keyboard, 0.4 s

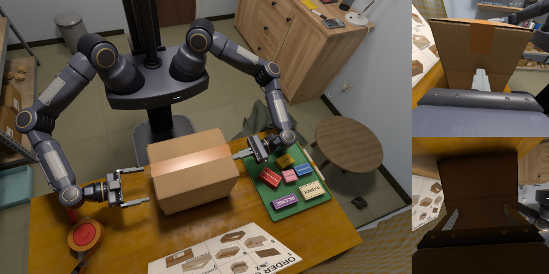R -175 786 273, 93 22 30, -30 -1 95, 108. L 172 787 395, -93 21 -30, -30 0 95, 0. Base. Camera 918, 6 85 52, 100 -7 0

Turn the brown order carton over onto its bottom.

R> d3 w1 l1
